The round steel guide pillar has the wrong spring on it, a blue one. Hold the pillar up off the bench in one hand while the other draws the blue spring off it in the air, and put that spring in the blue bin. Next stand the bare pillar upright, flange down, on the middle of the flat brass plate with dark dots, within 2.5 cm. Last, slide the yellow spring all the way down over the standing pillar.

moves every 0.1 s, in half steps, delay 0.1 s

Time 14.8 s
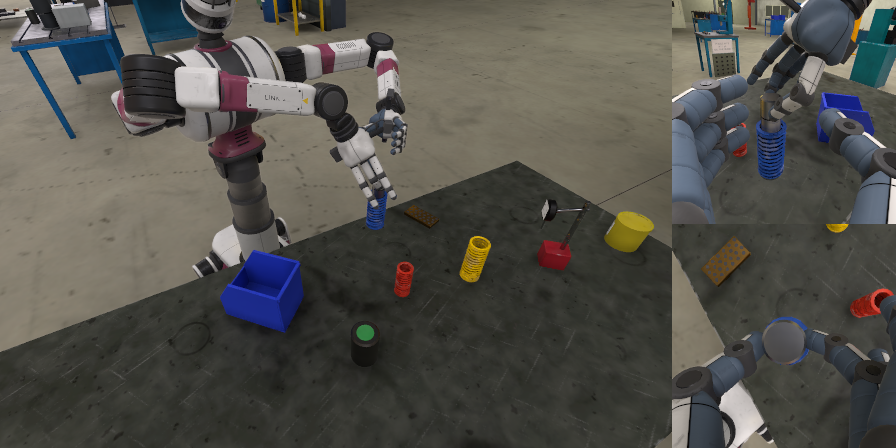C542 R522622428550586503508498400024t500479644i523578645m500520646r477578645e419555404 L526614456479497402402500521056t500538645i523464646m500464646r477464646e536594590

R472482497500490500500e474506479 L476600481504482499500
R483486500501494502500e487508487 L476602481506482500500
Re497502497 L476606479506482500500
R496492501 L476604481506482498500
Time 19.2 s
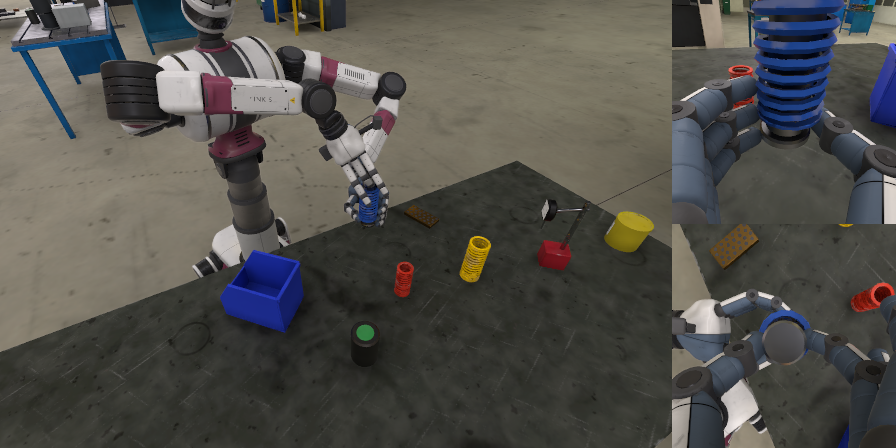C542 R517620427549587506515499401024t500479644i523578645m500520646r477578645e413555400 L518653429505505400400501495037t500529645i523472647m500474647r477475646e543617554

L498484501t500499500
L496488499
hold
hold
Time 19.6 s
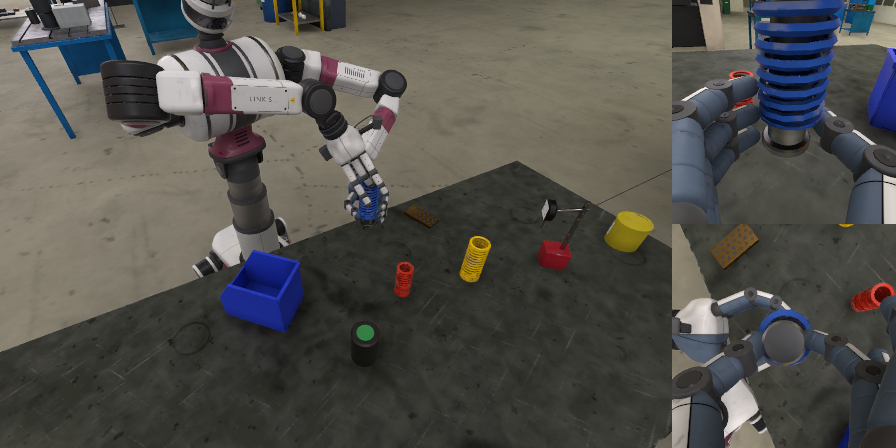C542 R517620427549587506515499401024t500479644i523578645m500520646r477578645e413555400 L518651429505505400400501495038t500530645i523472647m500474647r477473647e543615554

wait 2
L499496503t500496499i500503499m500501500r500501500
L499494503t500486496i500508498m500506498r500506498
Lt500475491i500513496m500512497r500512497
Lt500469486i500518495m500515495r500516495
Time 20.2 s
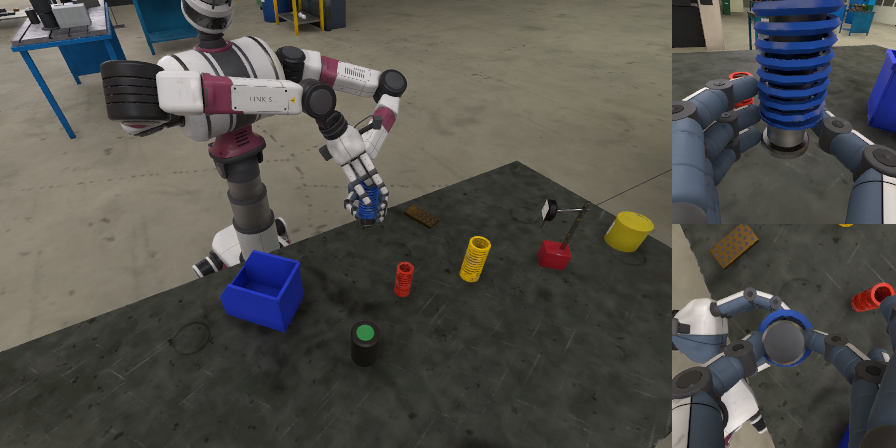C542 R517620427549587506515499401024t500479644i523578645m500520646r477578645e413555400 L518650429505505400400501495032t500526645i523474647m500476646r477476646e543615554

Lt500472487
Lt500472487i500520494m500512497r500518495
hold
hold
R498504501t500515495m500476490
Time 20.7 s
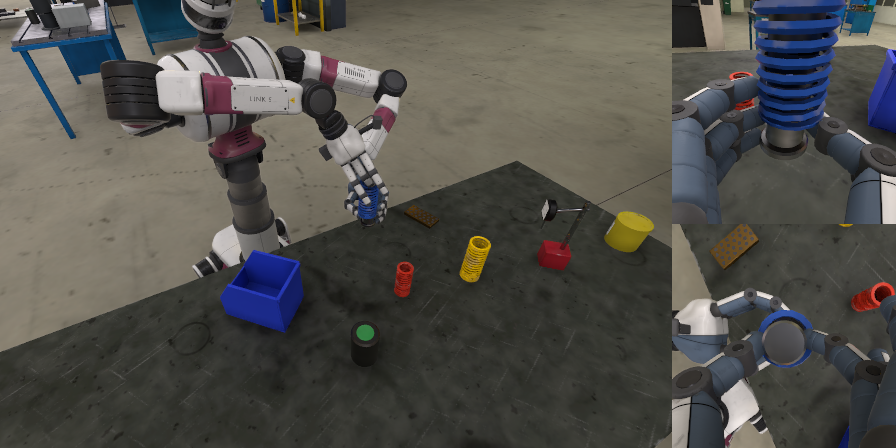C542 R516620427549587506515499401024t500479644i523578645m500520646r477578645e413555400 L518650429505504400400501495026t500524644i523474646m500480645r477476646e543615554

Rt500501500m500499500
R498502501t500498500m500501500
Rt500497500m500502500
Rt500497500m500503500 L498492501497500499500
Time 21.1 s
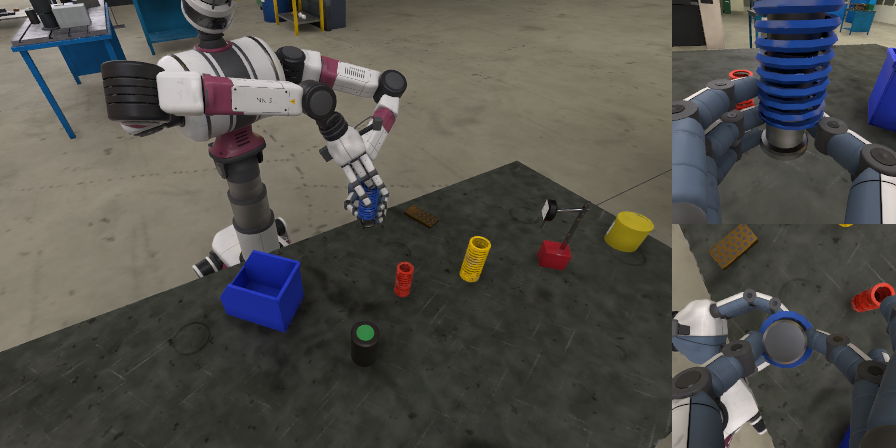C542 R517620427549587506515499401028t500477645i523578645m500523647r477578645e413555400 L518651429505505400400500495026t500523644i523474646m500480645r477476646e543615554

Rt500492500i500507497m500507500r500507496 L498492501494500496500
Rt500484500i500513493m500515500r500514492
Rt500487500i500514492m500517500r500519488
Ri500513491m500511500r500516490
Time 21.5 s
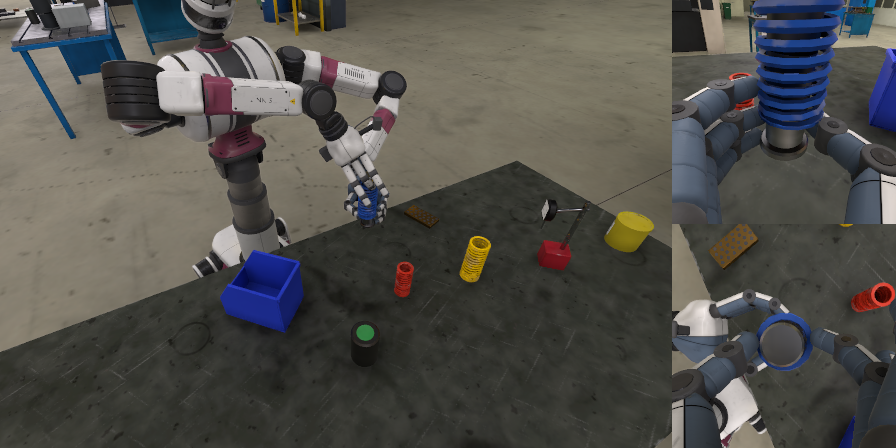C542 R517620427549587506515499401046t500468645i523586641m500531647r477586641e413555400 L518651429505503400400502495025t500523643i523474647m500480645r477476646e543616554

Rt500497500i500511492m500503500r500512491
R500506500t500499500i500508494m500498500r500507495
R500514500501500504500r500505496
R500518500i500504498
